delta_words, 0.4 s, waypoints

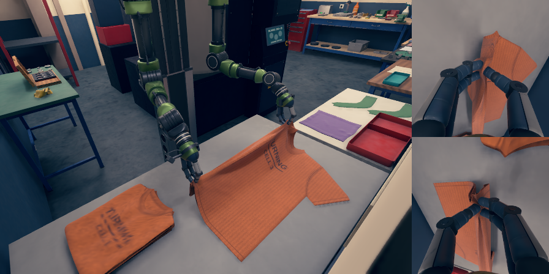R -62 597 571, 14 96 -24, -63 27 73, 0, tips 0 -8 145, 12 5 146, -12 5 146. L 404 597 963, 17 96 -21, 59 -27 -76, 0, tips 0 13 145, 12 -3 146, -12 -5 146. Base. Camera 762, -2 58 82, 100 3 0

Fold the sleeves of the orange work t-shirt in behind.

R left 34 down 57 away 40 tipnear 3 tipright 1t500529482i500478487m500477487 L left 33 down 57 away 41 tipnear 2 ccw 1 tipright 2t500471483i500523487m500524487 B500500500
